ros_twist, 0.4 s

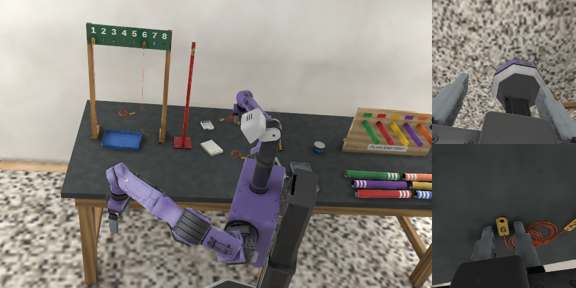R 249 -889 798, 6 -30 -95, 98 21 0, 28. L 506 226 1001, 0 0 -100, 0 -100 0, 94. Base. Camera 66 1220 2199, 11 -79 -60, -96 -23 13

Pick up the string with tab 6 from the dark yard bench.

right_twist: {linear: {x: 0.000, y: 0.001, z: -0.001}, angular: {x: 0.00, y: 0.00, z: 0.00}}
right_gripper: {position: 0.025}
left_twist: {linear: {x: 0.000, y: 0.000, z: 0.000}, angular: {x: 0.00, y: 0.00, z: 0.00}}
left_gripper: {position: 0.094}
cmd_vel: {linear: {x: 0.000, y: 0.000}, angular: {z: 0.000}}
